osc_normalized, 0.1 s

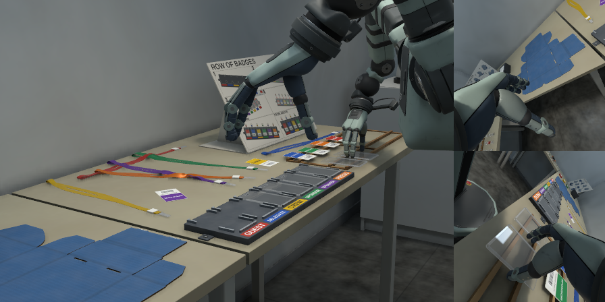R 209 -461 23, -1 0 -100, 41 91 0, 69, tips 12 -2 105, 20 80 106, 5 80 105, -9 34 55. L 327 456 271, 0 0 -100, -100 0 0, 81, tips 13 10 103, 18 -89 104, 3 -90 105, -11 -90 102. Base. Camera 231 1182 427, 20 -95 -24, -98 -21 -2

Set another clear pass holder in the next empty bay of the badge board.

[0.000, 0.000, 0.000, 0.000, 0.000, 0.000, -0.66, 0.000, 0.015, 0.000, 0.000, -0.013, 0.000, 0.000, -0.020, 0.000, 0.000, 0.000, 0.000, 0.000, 0.000, 0.000, 0.000, 0.000, 0.000, -1.00, 0.000, 0.000, 0.000, 0.000, 0.000, 0.000, 0.000, 0.000, 0.000, 0.000, 0.000, 0.000, 0.000, 0.000, 0.000]
